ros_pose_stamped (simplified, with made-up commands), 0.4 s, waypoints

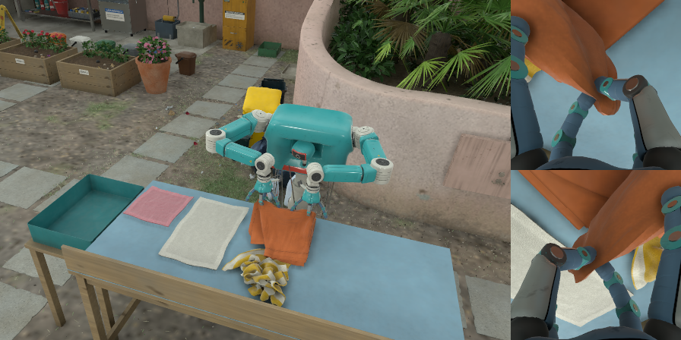R 488 -137 987, 3 3 -100, 100 -5 3, 2, tips 0 -8 121, 76 0 122, 0 7 119, -75 0 122. L 499 80 989, 3 1 -100, -100 -1 -3, 1, tips 0 7 121, 76 0 121, 0 -7 120, -75 0 122. Base. Camera 1910 139 2095, -82 -19 -54, -25 97 5
right_pose: {position: {x: 0.4878, y: -0.1372, z: 0.9866}, orientation: {x: 0.723, y: 0.690, z: 0.022, w: 0.000}}
right_gripper: {position: 0.0019}
right_thumb: {thumb_x: 0.0000, thumb_y: -0.0081, thumb_z: 0.1206}
right_index: {index_x: 0.0759, index_y: 0.0000, index_z: 0.1219}
right_middle: {middle_x: 0.0000, middle_y: 0.0073, middle_z: 0.1193}
right_ring: {ring_x: -0.0754, ring_y: 0.0000, ring_z: 0.1217}
left_pose: {position: {x: 0.4993, y: 0.0796, z: 0.9894}, orientation: {x: -0.709, y: 0.705, z: -0.007, w: 0.011}}
left_gripper: {position: 0.0011}
left_thumb: {thumb_x: 0.0000, thumb_y: 0.0071, thumb_z: 0.1214}
left_index: {index_x: 0.0761, index_y: 0.0000, index_z: 0.1213}
left_middle: {middle_x: 0.0000, middle_y: -0.0075, middle_z: 0.1198}
left_ring: {ring_x: -0.0751, ring_y: 0.0000, ring_z: 0.1221}
base: {forward: 0.0000, left: 0.0000, turn_left: 0.000}

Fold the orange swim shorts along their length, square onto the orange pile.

right_pose: {position: {x: 0.4541, y: -0.1376, z: 0.9665}, orientation: {x: 0.724, y: 0.689, z: 0.030, w: 0.013}}
right_gripper: {position: 0.0000}
right_thumb: {thumb_x: 0.0000, thumb_y: 0.0086, thumb_z: 0.1087}
right_index: {index_x: 0.0757, index_y: 0.0000, index_z: 0.1222}
right_middle: {middle_x: 0.0000, middle_y: -0.0153, middle_z: 0.1022}
right_ring: {ring_x: -0.0755, ring_y: 0.0000, ring_z: 0.1217}
left_pose: {position: {x: 0.4651, y: 0.0823, z: 0.9685}, orientation: {x: -0.707, y: 0.707, z: -0.018, w: 0.026}}
left_gripper: {position: 0.0000}
left_thumb: {thumb_x: 0.0000, thumb_y: -0.0119, thumb_z: 0.1073}
left_index: {index_x: 0.0763, index_y: 0.0000, index_z: 0.1214}
left_middle: {middle_x: 0.0000, middle_y: 0.0162, middle_z: 0.1007}
left_ring: {ring_x: -0.0751, ring_y: 0.0000, ring_z: 0.1222}
base: {forward: 0.0002, left: 0.0000, turn_left: 0.000}
